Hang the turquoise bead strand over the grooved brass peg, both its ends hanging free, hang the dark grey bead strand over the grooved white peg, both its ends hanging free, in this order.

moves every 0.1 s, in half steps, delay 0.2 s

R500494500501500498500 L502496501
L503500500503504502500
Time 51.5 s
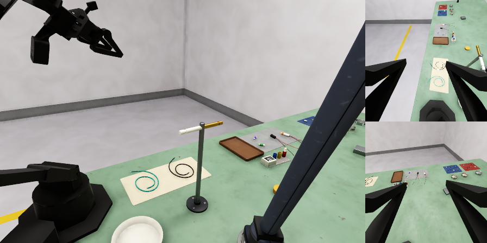C523 R672531375464539585591495542066 L460515386559561552558512420066

L505508496507510507500
L509526494513522517500
L515550489517538527500
L521574488520552537500
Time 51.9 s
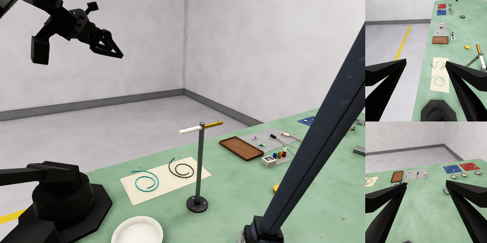C523 R672531374464539585591495542066 L461515386559562552556514418066

L525590489521562542500
L527598487523570546500
L525598486522574548497
L524598488523576546500
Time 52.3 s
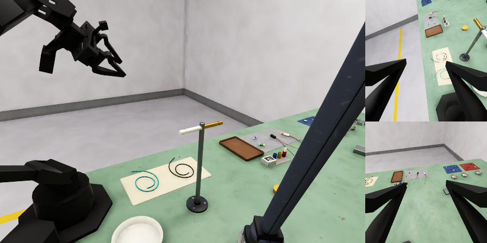C523 R672531374464539585591495542066 L464526384559568542527533409066

L525596489523576544492
L524594488524576542500
L522590486525578540493
L521588485523578539500
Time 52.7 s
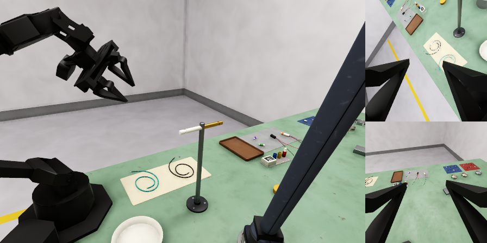C523 R672531374464539585591495542066 L467541382555578529478547414056

L519586487525580538493
L521584488523578536500
L521582488523580534493
L521580491524580532500
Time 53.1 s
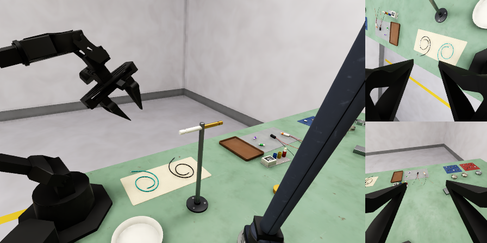C523 R672531374464539585591495542066 L470554379548586518435548441042

L521580491522582531494
L520578492522584528500
L520576492522584528493
L519572494520584527500
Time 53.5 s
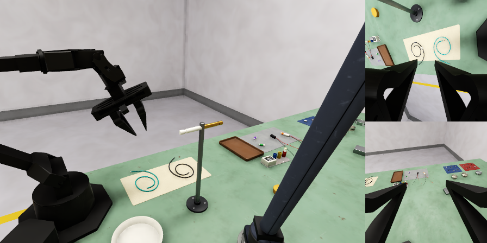C523 R672531374464539585591495542066 L473566378538592511410540483029

L519568491520584527496
L519568491518586526500
L519568491518586523500
L520574492516588522500
